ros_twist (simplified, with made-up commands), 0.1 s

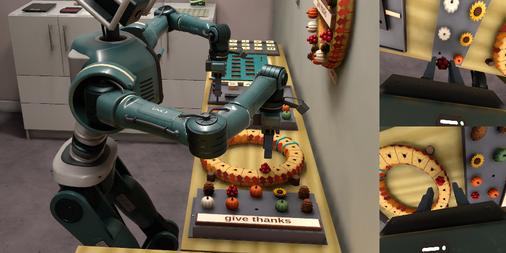R 470 -133 117, 0 0 -100, 0 -100 0, 46. L 320 317 108, 0 0 -100, 1 -100 0, 30. Base. Camera 359 -1385 769, -7 90 -43, 100 8 0

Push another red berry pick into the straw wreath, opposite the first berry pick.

right_twist: {linear: {x: 0.038, y: -0.124, z: 0.034}, angular: {x: 0.00, y: 0.00, z: 0.00}}
right_gripper: {position: 0.046}
left_twist: {linear: {x: 0.086, y: -0.188, z: 0.078}, angular: {x: 0.00, y: 0.00, z: 0.00}}
left_gripper: {position: 0.000}
cmd_vel: {linear: {x: 0.000, y: 0.000}, angular: {z: 0.00}}
